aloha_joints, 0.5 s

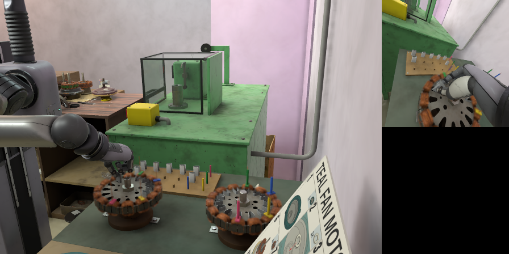R joints 143 90 34 103 128 58 150, 432 -274 98, -16 34 -93, 80 60 8, 0, tips 13 31 105, 14 50 106, 5 36 60, -8 34 53. Torso joints 706. Base. Camera 712 -982 449, -13 94 -31, 99 13 -3
[2.489, 1.570, 0.590, 1.804, 2.229, 1.011, 2.625, 0.00, 0.013, 0.031, 0.105, 0.014, 0.050, 0.106, 0.005, 0.036, 0.060, -0.008, 0.034, 0.053, 0.706, 0.000, 0.000, 0.000]

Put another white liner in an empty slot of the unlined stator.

[2.508, 1.648, 0.627, 1.912, 2.022, 0.989, 2.695, 0.00, 0.013, 0.035, 0.104, 0.014, 0.046, 0.105, 0.005, 0.036, 0.060, -0.008, 0.034, 0.054, 0.706, 0.000, 0.000, 0.000]
